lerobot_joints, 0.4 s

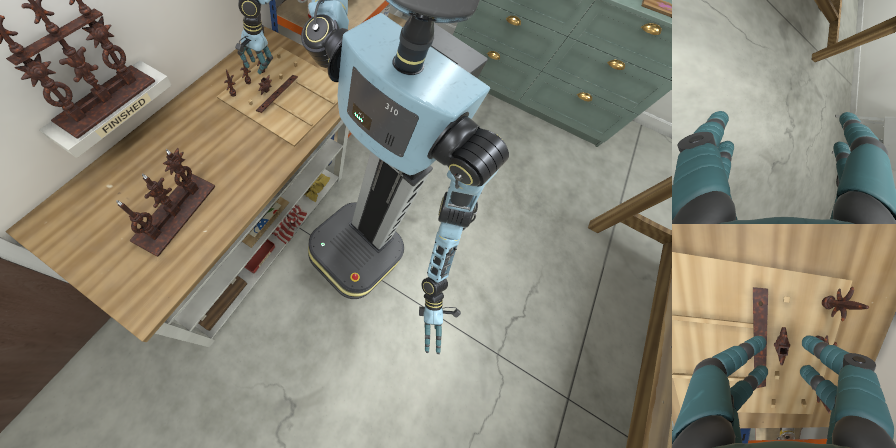R joints 58 146 -105 113 106 -46 28, 55 -606 1000, 5 -5 -100, 32 -94 6, 36, tips 19 -26 131, 19 27 131, -19 26 131, -19 -26 131. L joints -19 4 29 48 58 12 129, 195 517 618, 41 59 -70, 69 30 66, 112, tips 19 66 131, 19 -66 131, -19 -66 131, -19 66 131. Torso joints 812. Base. Camera 596 302 1827, -34 -26 -90, -72 69 7
{"right_j1.pos": 57.7, "right_j2.pos": 146.1, "right_j3.pos": -104.8, "right_j4.pos": 112.8, "right_j5.pos": 106.2, "right_j6.pos": -46.2, "right_j7.pos": 28.2, "right_grip.pos": 32, "right_thumb_x.pos": 18.9, "right_thumb_y.pos": -25.9, "right_thumb_z.pos": 130.6, "right_index_x.pos": 18.6, "right_index_y.pos": 26.5, "right_index_z.pos": 131.1, "right_middle_x.pos": -18.6, "right_middle_y.pos": 26.1, "right_middle_z.pos": 130.6, "right_ring_x.pos": -18.6, "right_ring_y.pos": -26.3, "right_ring_z.pos": 130.9, "left_j1.pos": -19.1, "left_j2.pos": 4.4, "left_j3.pos": 28.8, "left_j4.pos": 48.0, "left_j5.pos": 58.0, "left_j6.pos": 12.3, "left_j7.pos": 129.2, "left_grip.pos": 100, "left_thumb_x.pos": 18.6, "left_thumb_y.pos": 66.1, "left_thumb_z.pos": 131.1, "left_index_x.pos": 18.6, "left_index_y.pos": -66.1, "left_index_z.pos": 131.0, "left_middle_x.pos": -18.6, "left_middle_y.pos": -66.1, "left_middle_z.pos": 131.0, "left_ring_x.pos": -18.6, "left_ring_y.pos": 66.1, "left_ring_z.pos": 131.0, "t1.pos": 811.7, "forward.pos": 0.0, "left.pos": 0.0, "turn_left.pos": 0.0}

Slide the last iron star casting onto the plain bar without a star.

{"right_j1.pos": 57.2, "right_j2.pos": 141.6, "right_j3.pos": -115.1, "right_j4.pos": 98.5, "right_j5.pos": 117.5, "right_j6.pos": -44.0, "right_j7.pos": 10.6, "right_grip.pos": 33, "right_thumb_x.pos": 18.9, "right_thumb_y.pos": -25.9, "right_thumb_z.pos": 130.6, "right_index_x.pos": 18.6, "right_index_y.pos": 27.5, "right_index_z.pos": 131.1, "right_middle_x.pos": -18.6, "right_middle_y.pos": 26.9, "right_middle_z.pos": 130.5, "right_ring_x.pos": -18.6, "right_ring_y.pos": -26.2, "right_ring_z.pos": 130.9, "left_j1.pos": -19.2, "left_j2.pos": 4.4, "left_j3.pos": 28.9, "left_j4.pos": 48.2, "left_j5.pos": 58.1, "left_j6.pos": 12.2, "left_j7.pos": 129.1, "left_grip.pos": 100, "left_thumb_x.pos": 18.6, "left_thumb_y.pos": 66.1, "left_thumb_z.pos": 131.0, "left_index_x.pos": 18.6, "left_index_y.pos": -66.2, "left_index_z.pos": 131.0, "left_middle_x.pos": -18.6, "left_middle_y.pos": -66.2, "left_middle_z.pos": 131.0, "left_ring_x.pos": -18.6, "left_ring_y.pos": 66.2, "left_ring_z.pos": 131.0, "t1.pos": 811.3, "forward.pos": 0.0, "left.pos": 0.0, "turn_left.pos": 0.0}
